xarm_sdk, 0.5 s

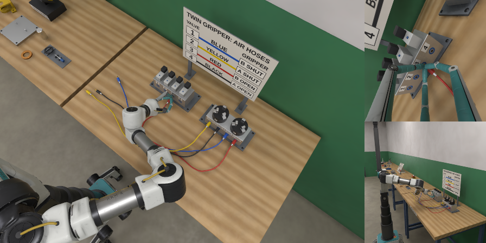R 706 -42 933, 81 4 -59, -59 -3 -81, 0, tips 0 -8 197, 5 2 196, -6 2 196. Camera 319 -464 1998, 29 25 -92, 67 -74 1
arm.set_servo_cartesian([705.9, -42.3, 933.1, -126.1, -0.1, -87.1])
arm.set_gripper_position(0)
arm.move_thumb(0.0, -8.4, 196.7)
arm.move_index(4.7, 1.5, 196.5)
arm.move_middle(-5.5, 2.1, 195.9)

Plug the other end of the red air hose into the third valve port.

arm.set_servo_cartesian([705.9, -42.3, 933.0, -125.9, 0.0, -87.2])
arm.move_thumb(0.0, -6.5, 197.7)
arm.move_index(1.4, 0.2, 196.7)
arm.move_middle(-1.8, 0.7, 196.5)
